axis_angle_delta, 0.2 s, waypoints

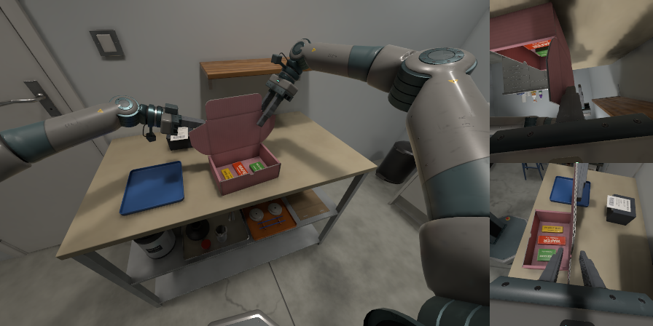R 723 -193 185, -8 58 -81, 99 13 0, 40. L 698 -16 192, 11 -93 -34, 99 12 0, 0. Base. Camera 139 -18 483, 74 -16 -65, -21 -98 0

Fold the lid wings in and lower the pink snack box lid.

right position: -0.7 -3.2 0.0; rotation: 0.29 -0.88 -0.38 0.5
left position: 0.1 0.0 -0.1; rotation: -0.17 -0.55 -0.82 0.3; gripper: 0.0
base: 0.0 0.0 0.0
